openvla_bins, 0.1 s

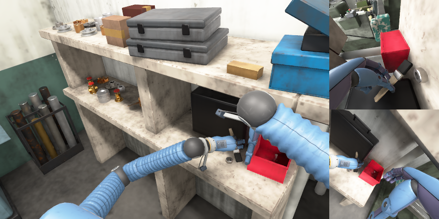R 296 124 700, 10 83 55, 71 -45 54, 116, tips 15 -27 139, 23 111 142, 6 111 142, -11 111 137. L 318 154 1028, 54 -1 84, -83 14 53, 15, tips 17 -27 145, 24 -58 142, 6 -56 142, -9 -36 57. Camera 816, -10 -83 -55

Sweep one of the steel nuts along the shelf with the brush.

128 128 128 128 128 128 255 128 128 128 128 128 128 128 128 128 128 128 128 125 128 130 129 128 128 1 128 128 128 128 128 128 128 128 128 128 128 128
